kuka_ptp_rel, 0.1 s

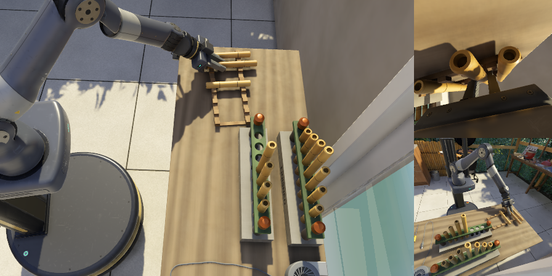R joints -32 64 69 95 -26 110, 689 273 22, 76 -5 -64, 7 100 0, 21. Torso joints 478. Base. Camera 508 -436 903, 9 44 -89, 99 -15 3

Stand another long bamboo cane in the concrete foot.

PTP_REL {A1 0.01, A2 -1.87, A3 0.50, A4 2.69, A5 -0.47, A6 -3.42}
GRIP(0.0)
